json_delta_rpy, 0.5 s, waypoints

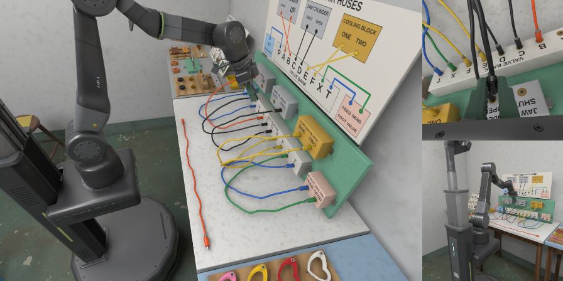R 644 -45 1031, 39 -20 -90, 44 90 0, 12. Base. Camera 278 -635 1439, 24 70 -68, 94 -33 0

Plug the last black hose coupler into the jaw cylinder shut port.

{"arm": {"position": {"x": 41.4, "y": 15.9, "z": -32.0}, "rotation": {"roll": 0.1, "pitch": -0.5, "yaw": 17.3}, "grip": 0.00}, "base": {"forward": 0.2, "left": 0.0, "turn_left": 0.0}}
